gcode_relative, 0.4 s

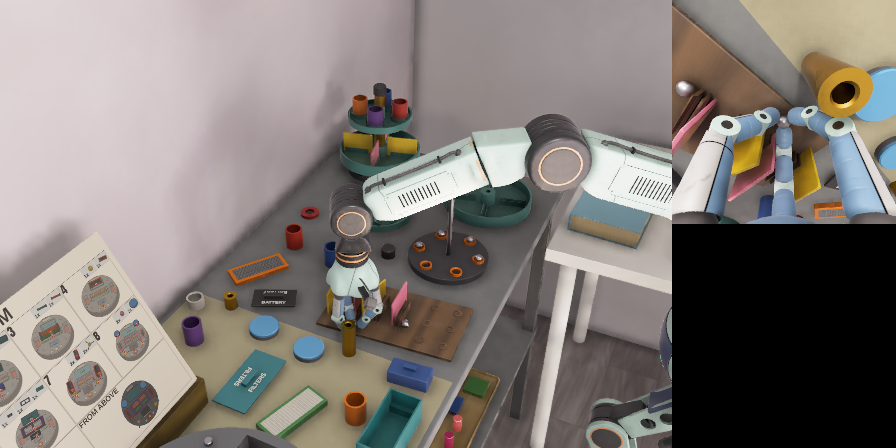R 610 226 23, 0 0 -100, 99 17 0, 12, tips 0 -14 147, 12 7 147, -12 7 147. Base. Camera 232 1248 1025, 30 -76 -58, -94 -35 -3

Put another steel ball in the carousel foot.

G91 G1 X0.9 Y1.1 Z3.9 A0.0 B0.0 C0.0 S0.0
M100 (middle) -1.3 0.6 0.1
